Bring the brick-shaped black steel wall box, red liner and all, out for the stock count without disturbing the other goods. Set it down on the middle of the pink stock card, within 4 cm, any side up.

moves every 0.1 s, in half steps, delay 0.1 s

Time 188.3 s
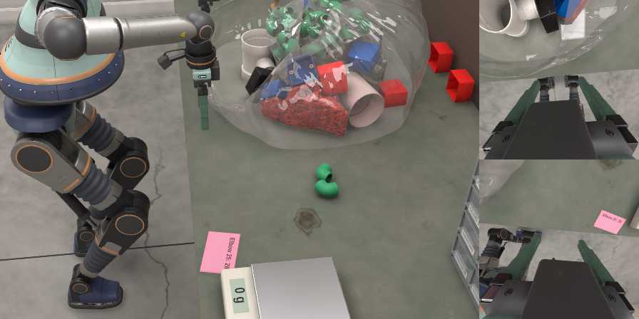C539 R476732565500600501512501401080e414659532 L473726657500600500511500401080e449681722

hold
R502502499500500496500 L498500505
R503506501502498490500 L494498516e497490517
R503510503503496483500 L488496527e492480532
R506514504505492476500 L482496539e489484544
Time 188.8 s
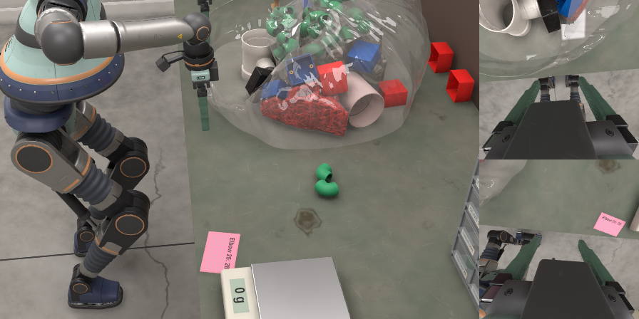C539 R476733565505600502513501401080e413661531 L473726659500600500511500401080e449681723

R509516509506492473500 L480496544
R508516512506494475500 L481496541
R508514514505494478500 L483496540
R511514519505492476500e489652494 L479494547e482490548
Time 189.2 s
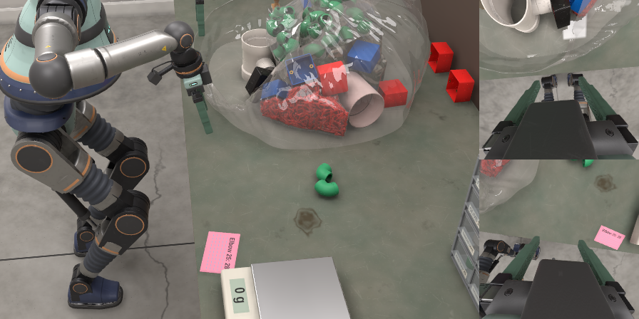C539 R478736568523597507519503402080e405676524 L469725669500600500511500401080e447679733

R513516529505492472500e486636508 L474494555e477488556
R514518546508492468497 L473494562
R520514568508492468500 L475494557
R523512582505494472500e512510503 L478496549
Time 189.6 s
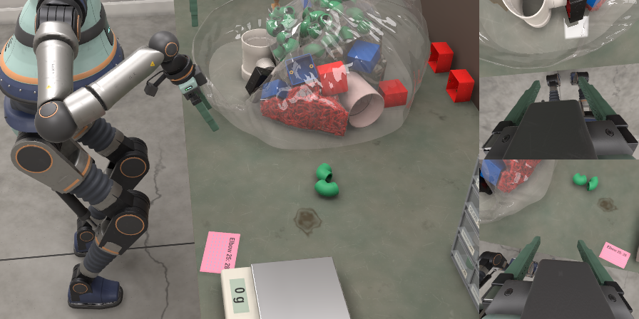C539 R481739577544589514525503403077e402705525 L463724681501600500511500401080e442677745

R520506574503496481500e535510509 L483496536
R517502567504498489500e546544523 L488496527501500502500
R517502571504498494495e561570543 L491496524
R517500587e584576565 L489498525
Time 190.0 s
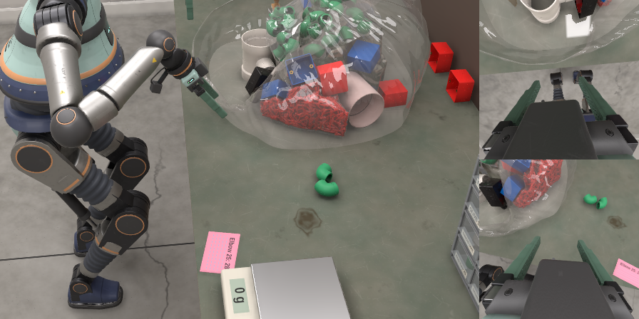C539 R485740593554582518528502404073e408710528 L460723688500600501511500401080e437678753

R520498598 L491500524
R522496604 L494500516
R521496605500500500496 L496498511
R520494603
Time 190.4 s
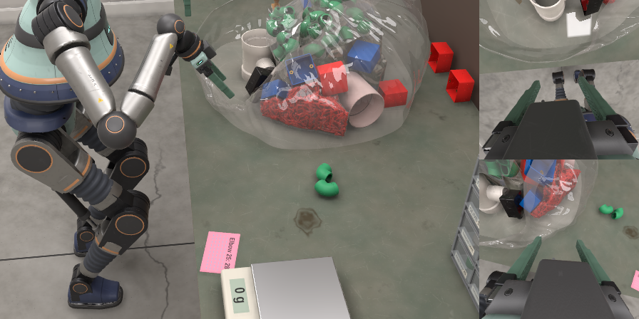C539 R490739615554582518529502404069e428725545 L458723693500600501511501401080e434678757

R521496605
R523498604
R524502603503500501496
R530510601
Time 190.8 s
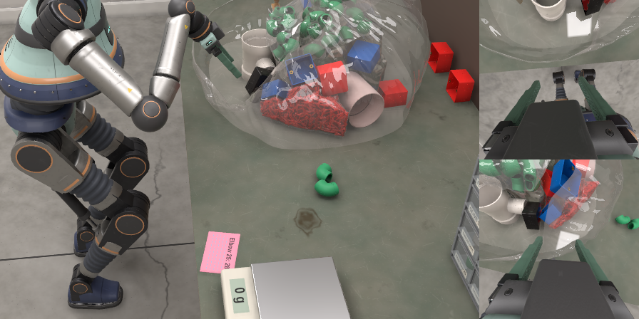C539 R494739638554582518529501404065e444729567 L458722693500600501511501401080e434678757

R533520593 L500500500498500501500
R535530578
R534536561
R532534543
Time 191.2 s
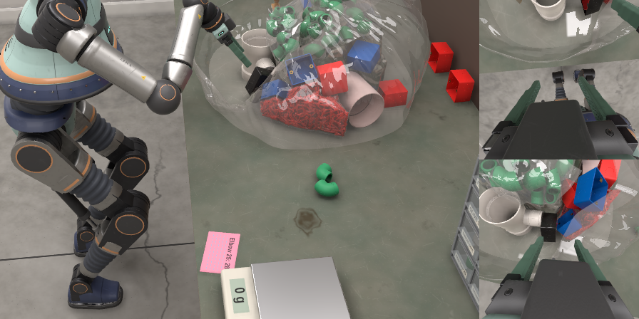C539 R501744657554582518529502404064e450729585 L458722693500600500511500401080e434678757

R527530530
R519524518
R511516510
hold
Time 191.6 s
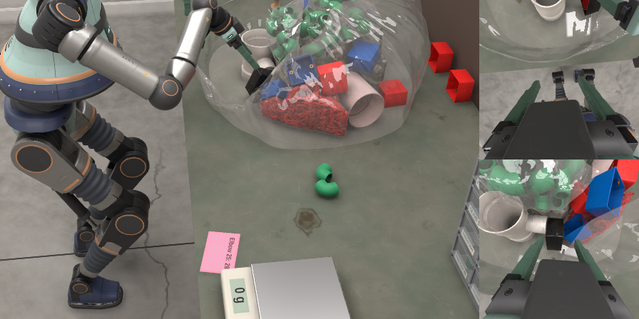C539 R506749663554582518529502404064e451730590 L458722693500600500511500401080e434678757

R500502500
hold
hold
R502512505
R506524513497498499500
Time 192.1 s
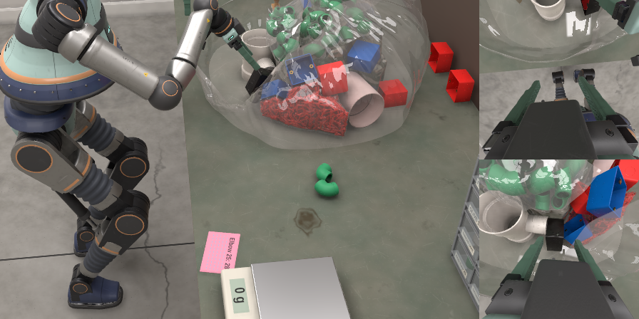C539 R507750663554582519529502404064e450730591 L458722693500600500511500401080e434678757

R511538519497496499500
R517544519497496499500
R517542514
R517534510500498500500
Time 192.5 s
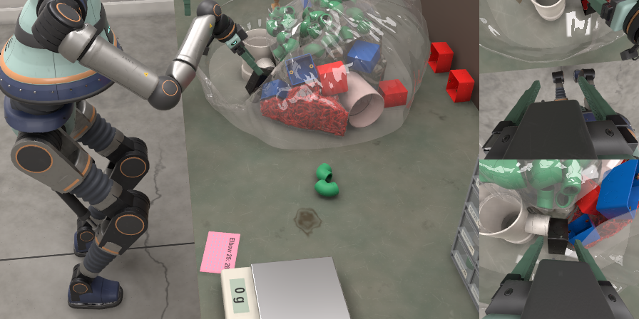C539 R509757667554582518531500405064e450731593 L458722693500600500511500401080e434678757

R513524505
R510514502
R505506502
hold
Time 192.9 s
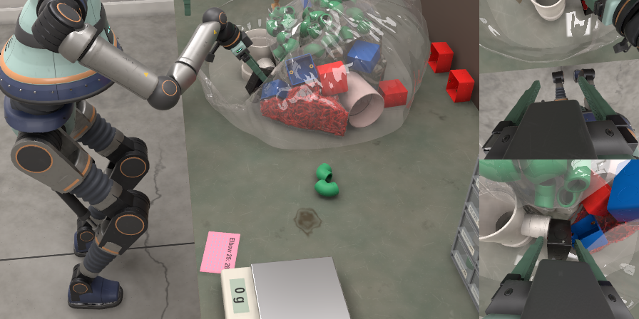C539 R512763668554582519532500405064e449732595 L458722693500600500511500401080e434678757

hold
R500500500500500500460
R500500500500500500460
R500500500500500500460
R500500500500500500460
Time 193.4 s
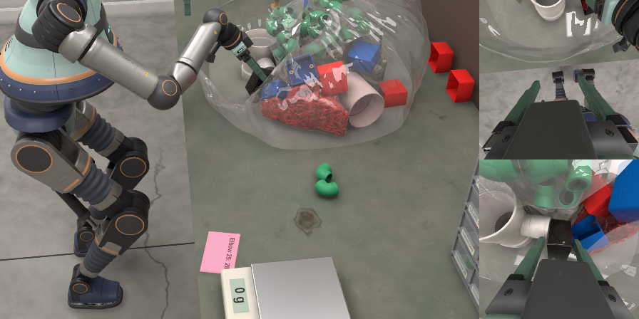C539 R512763668554582519532500405055e449732595 L458722693500600500511500401080e434678757

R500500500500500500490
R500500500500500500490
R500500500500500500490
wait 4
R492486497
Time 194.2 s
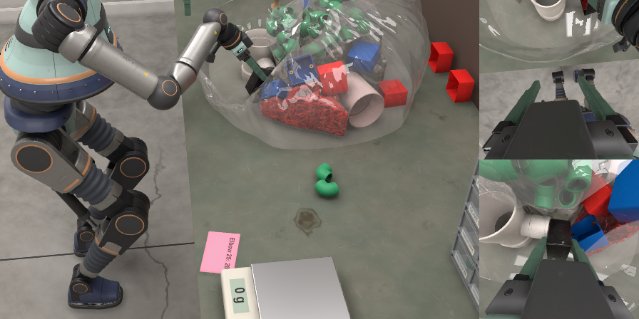C539 R512763668554582519532500405049e449732595 L458722693500600500511500401080e434678757

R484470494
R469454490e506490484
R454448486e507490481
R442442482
